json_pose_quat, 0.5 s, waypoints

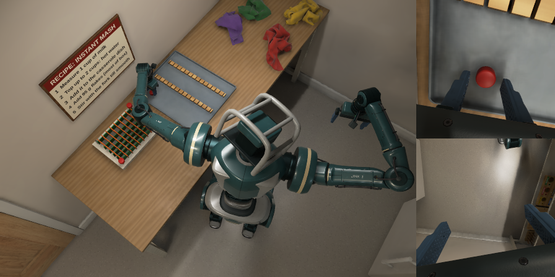R 313 -364 1161, 0 0 -100, 0 100 0, 110. L 430 625 833, 0 0 -100, -36 -93 -1, 46. Base. Camera -414 -3 2379, 38 14 -91, 27 -96 -3
{"right": {"position": [0.313, -0.364, 1.161], "rotation": [0.000, 0.000, 1.000, 0.000], "gripper": 0.110}, "left": {"position": [0.430, 0.625, 0.833], "rotation": [0.003, -0.983, 0.185, -0.002], "gripper": 0.046}, "base": [0.000, 0.000, 0.000]}

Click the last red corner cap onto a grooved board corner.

{"left": {"position": [0.429, 0.626, 0.818], "rotation": [0.003, -0.983, 0.182, -0.002]}}
